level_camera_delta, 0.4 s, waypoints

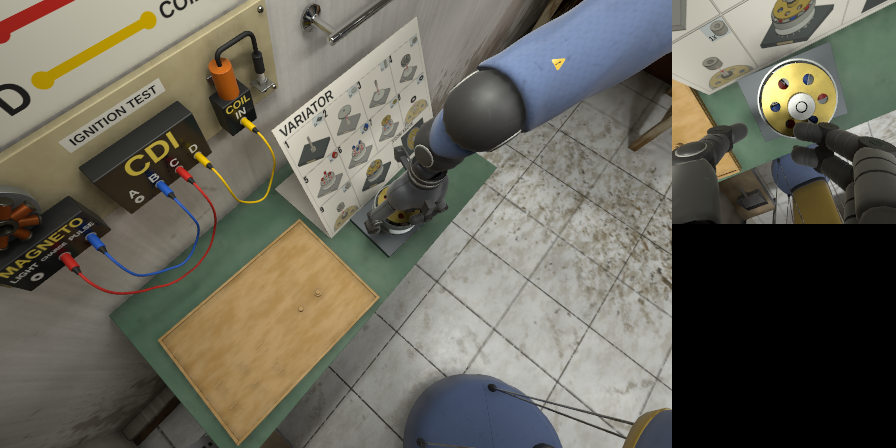R 164 656 293, 0 100 0, 95 0 33, 58, tips 0 -60 179, 15 20 157, -15 20 157. Base. Camera 750, 3 92 39, 100 -4 0

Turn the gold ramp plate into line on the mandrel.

R501499500500465500501t500499500i500500500m500500500 B500500500
